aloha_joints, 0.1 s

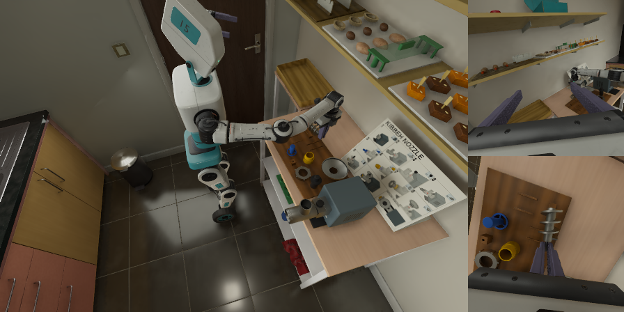R joints 84 18 -76 41 -103 94 -82, 633 -222 92, -1 0 -100, 97 26 -1, 8. L joints 43 73 52 139 -66 92 32, 280 268 522, 87 -47 -17, -48 -87 -6, 128. Torso joints 397. Base. Camera 81 -898 1075, 5 57 -82, 97 -22 -10
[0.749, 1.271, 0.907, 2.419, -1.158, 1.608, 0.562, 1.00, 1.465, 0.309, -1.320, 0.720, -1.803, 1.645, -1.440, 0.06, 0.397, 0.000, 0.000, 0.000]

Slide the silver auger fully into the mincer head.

[0.749, 1.270, 0.908, 2.419, -1.157, 1.610, 0.562, 1.00, 1.469, 0.394, -1.320, 0.873, -1.799, 1.710, -1.274, 0.00, 0.397, 0.000, 0.000, 0.000]
